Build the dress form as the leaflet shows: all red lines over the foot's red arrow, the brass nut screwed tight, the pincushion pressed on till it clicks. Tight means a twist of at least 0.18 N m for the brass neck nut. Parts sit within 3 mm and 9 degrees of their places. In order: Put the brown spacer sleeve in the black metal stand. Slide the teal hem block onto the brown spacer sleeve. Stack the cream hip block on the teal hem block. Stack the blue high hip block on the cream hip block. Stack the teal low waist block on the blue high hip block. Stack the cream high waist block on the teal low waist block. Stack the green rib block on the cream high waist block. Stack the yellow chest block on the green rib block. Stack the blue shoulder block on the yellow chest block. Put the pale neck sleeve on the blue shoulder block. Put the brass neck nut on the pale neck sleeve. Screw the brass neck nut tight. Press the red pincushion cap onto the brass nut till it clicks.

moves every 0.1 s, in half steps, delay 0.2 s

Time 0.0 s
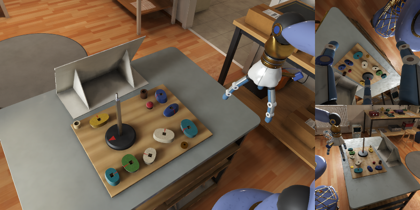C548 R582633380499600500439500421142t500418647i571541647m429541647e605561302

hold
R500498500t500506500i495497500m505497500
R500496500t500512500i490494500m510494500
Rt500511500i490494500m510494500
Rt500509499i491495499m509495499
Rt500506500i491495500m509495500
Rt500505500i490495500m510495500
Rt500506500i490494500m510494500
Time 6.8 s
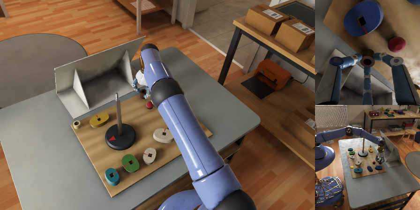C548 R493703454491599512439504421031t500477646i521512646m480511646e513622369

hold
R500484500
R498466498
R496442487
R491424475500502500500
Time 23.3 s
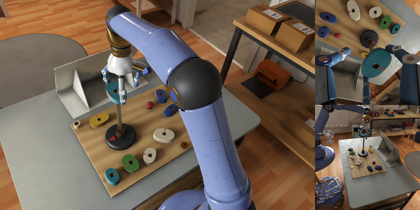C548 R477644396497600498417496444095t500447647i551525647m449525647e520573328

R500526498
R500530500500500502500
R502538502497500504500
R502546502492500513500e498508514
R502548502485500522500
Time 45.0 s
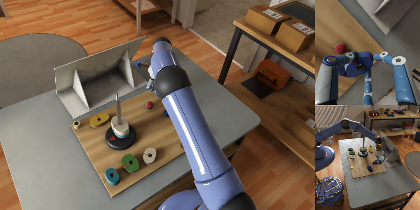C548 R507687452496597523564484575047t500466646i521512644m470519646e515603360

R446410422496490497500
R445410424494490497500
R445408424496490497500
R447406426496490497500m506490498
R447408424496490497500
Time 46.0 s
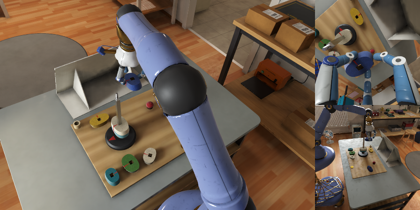C548 R479641412494598519549486586047t500466646i521512644m469519647e514575326

R466502455
R485506478
R495504493
hold
R500500500
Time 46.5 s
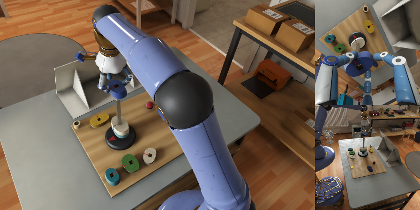C548 R469638397494598517545487588047t500466646i521512644m469519647e514572318

hold
hold
hold
R500506498504500503500
R500514498508498503500
R500526498
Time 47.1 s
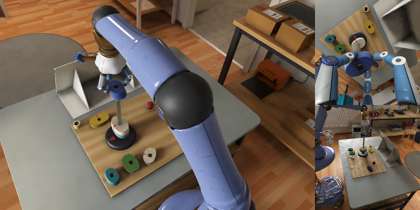C548 R469638397494598517545488588047t500466646i521512644m469519647e514572318

R500536498504500503500
R498538500
R500530498
R500526500
R500524500
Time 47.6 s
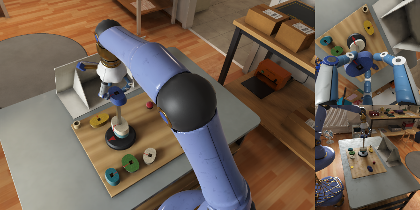C548 R468646397492598520545485588047t500466646i521512644m469519647e515571316

R500530500496500497500
R500536500493500493500
R497536504483500488500
R497534504474500482500e448548546
R497536506468500480500
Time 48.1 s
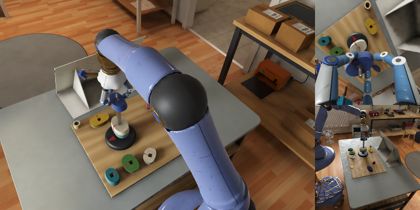C548 R468654397495598517544487589047t500466646i521512644m469519647e512573318

R496536503468500480500
R497536504468500480500
R497538504468500480500
R497544504474500482500
R500550502479500487500
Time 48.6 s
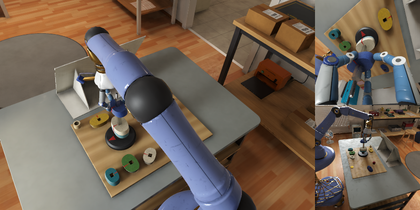C548 R468663397514599490543503590047t500466646i521512644m469518647e500588332

R500560500489500492500
R500570500
R500572500
R500566500500500500500
R500544500
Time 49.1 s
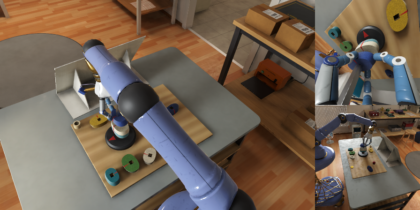C548 R468676397522595478544510589047t500466646i521512644m469518647e495603342

R500520500
hold
hold
Rt500503499m505495499
R500504498t500501500m501500500
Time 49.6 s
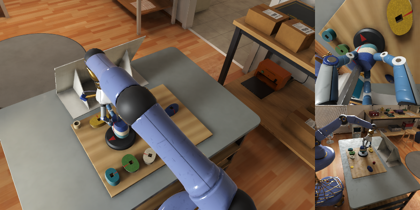C548 R468685398522595478544511589047t500466646i521512644m468518646e493606344

Rt500499500i501501500m500501500
Rt500499500i502501500m499500500
Rt500498500i502501500m498500500
Rt500497500i502501500m498500500
Rt500493500i511506501m495502500
Rt500494500i512507502m494503500
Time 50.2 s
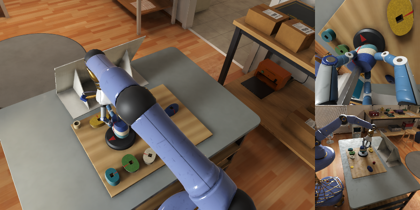C548 R468685397522595478544511589053t500464646i524514644m466520647e493606343

Rt500497500m496502500
R500496502t500499500i506503501
R491484505500496502500t500494500i508505501m495503500
R481470504499486504500t500491500i509505500m494504500
R463460493496466512500i507504500m496503500
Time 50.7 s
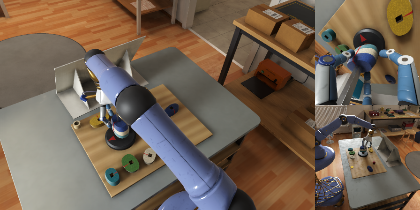C548 R468685398522595478544511589069t500458646i536521646m461522647e493606343

R446456479495444520500
R443464460497430524500
R449478441497424526500
R467496417499424524500
R485510401499426520500
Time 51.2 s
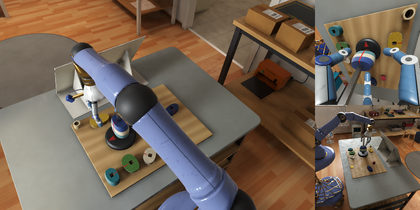C548 R456676392516597484500516599085t500449646i544525646m457525647e494601340

R506526392502432516500
R522542392502438514500e537434432
R532556395502440514500
R535564402502440512500
R536568408505440511500
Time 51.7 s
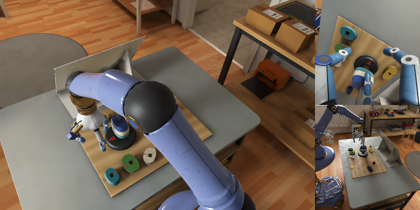C548 R456683367507600493440509579085t500449646i544525646m457525647e501583323

R536566412505442509500
R529552431505454507500
R520534452503470504500
R511516475502486502500
hold
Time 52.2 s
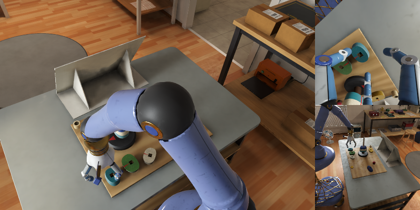C548 R463699346500600500410500543085t500449646i544525646m457525647e507576315

R500500500
hold
hold
R500516502
R498530502500498500500
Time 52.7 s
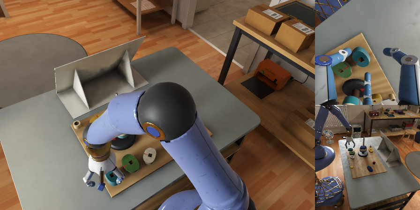C548 R464700344499600500408499539085t500449646i544525646m457525647e507575314

R498538502
R500534500t500503500i497499500m502498500
R500524498t500509500i492496500m507496500
R500512500t500512500i490494500m510494500
Rt500501500i499499500m501499500
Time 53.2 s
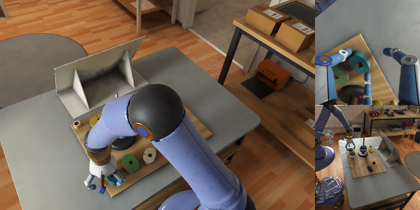C548 R464707344499600500408499539083t500450646i543525646m457525647e503579317

Rt500502499i497498499m505497499
Rt500506499i494496499m508493498
Rt500509499i490494498m511492498
Rm509492498
Rt500512499i493496499m511490498
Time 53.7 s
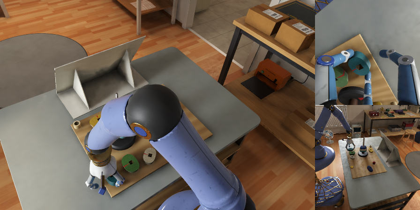C548 R464708344499600500408499539068t500456646i534519646m463523646e502580317

hold
Rm510488498
hold
hold
R500486500500502500500t500510498m509486497
R500470502500506500500
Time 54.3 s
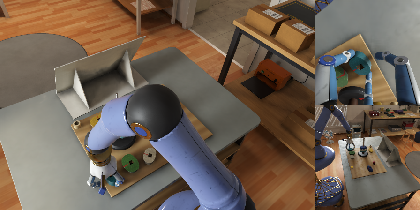C548 R464708344499600500408499539060t500457647i525514644m465524646e502579317

R503448508500516500500
R506432515500532500500
R511424524500552500500
R514422530500568500500
R516426534500578500500m508486497
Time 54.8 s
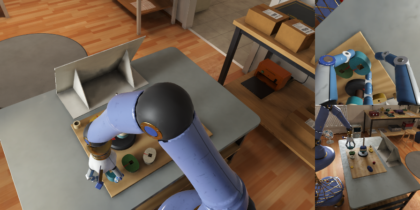C548 R465698346499600500413499549060t500457647i525514644m464524647e508575314

R517432537500582500500
R520438535500584498500
R518438533500584498500
R518436533500584500500
R520434533500582500500
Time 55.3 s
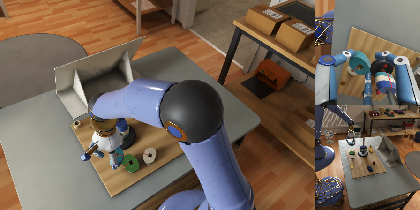C548 R469680354499600500464500593061t500457647i525514644m463523647e517569309

R520434535500584500500
R518432535500582500500
R517432537500582498500
R515432540498582498500
R510434546500582500500
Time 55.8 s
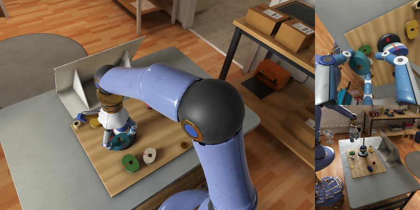C548 R474663363498600500538501593061t500457647i525514644m463523647e523566307

R507434551500582500500
R505438555500582498500e468514510
R500444561500584498500m508486498e456520514
R498454564500584500500
R497464566500582500500
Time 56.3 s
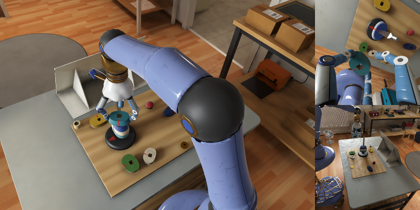C548 R477645375499600500590502543061t500457647i525514644m463523647e522567309

R497482566500578500500
R496496562500574500500
R500506548500558500500
R500510532502540500500
R500508516502520500500m511487497
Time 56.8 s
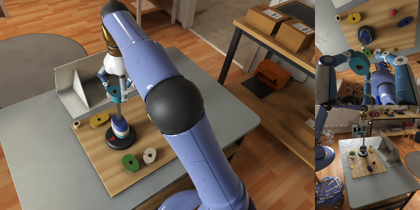C548 R476637391499600499596501473061t500457647i525514644m462522647e509575317

hold
hold
hold
hold
R502506500500498498500
R502514502500496498500
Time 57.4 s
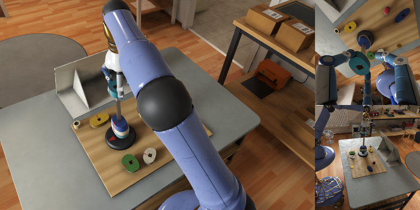C548 R476639395499600500590501455061t500457647i525514644m462522647e507577320

R502528502
R502538502
R500538500
R500532500
R500528500
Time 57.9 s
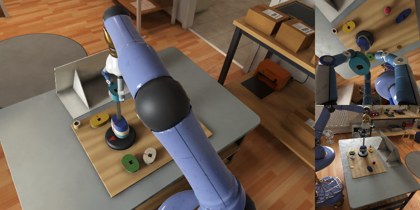C548 R477644396500600500590500457061t500457647i525514644m462522647e506578320

R500526500
R502532500497500504500
R502540500493500509500
R504544503487500519500
R504544503482500526500
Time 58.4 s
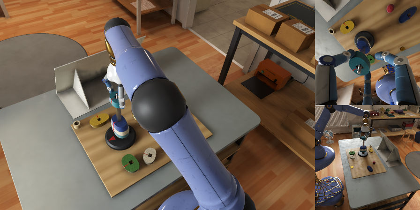C548 R476652396499600499590501457061t500457647i525514644m462522647e504579321

R504544503480500530500
R504546503480500530500
R504554503485500522500
R502562500490500515500
R500568500
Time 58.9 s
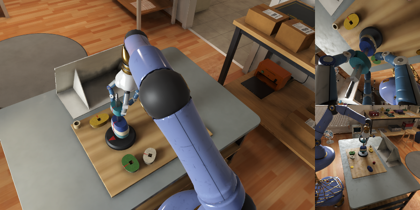C548 R476664396478596484589513456060t500458647i525514644m462522647e507581330

R500566500499500504500
R500546500
R500522500
R500508500
hold
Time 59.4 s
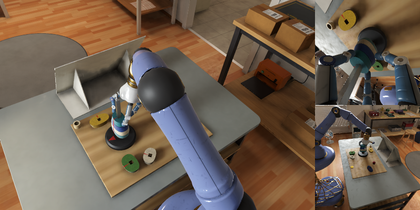C548 R476679396472594480588517456059t500458646i525514644m463522647e506586337

R500506500
hold
Rt500507499m508491498
R500504500t500502500m503497500
R500502500t500499500m499500500
Rt500499500i501501500m499501500
Rt500498500i502501500m499501500
Rt500498500i503502500m498501500
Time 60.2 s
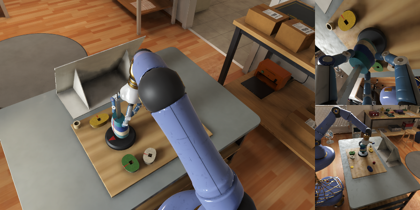C548 R476680396471594480588518456062t500457646i525514644m461522647e506586337

Rt500495500i508504501m495502500
Rt500492500i515509502m493504500
Rt500495500i514508502m495503500
Rt500499500i510506501m499501500
R502498500t500499500i506504500
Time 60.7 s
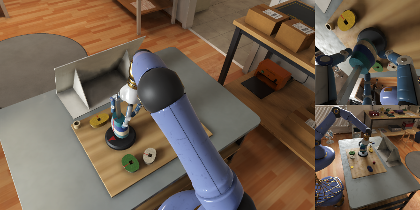C548 R476680396472594480588517456079t500450646i535520646m455526647e506586337

R508488503t500498500i505503500m500500499
R521480507t500498500m499500500e504494497
R552482507500500498500m499500500
R577494498503498494500
R590514478507494491500
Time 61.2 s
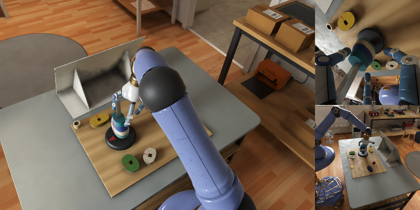C548 R479677397472594480588518456088t500448646i545526646m454526646e506586337

R585534453512492487500
R562550427516488484500
R536558412519486478500
R508564410519484476500
R491564418517484476500
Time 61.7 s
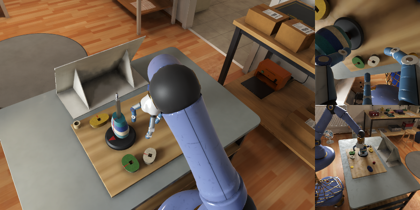C548 R499685387481598488592513463089t500448646i545526646m454526647e512578330

R484552439513488479500
R485534462510492485500
R490518481
hold
hold
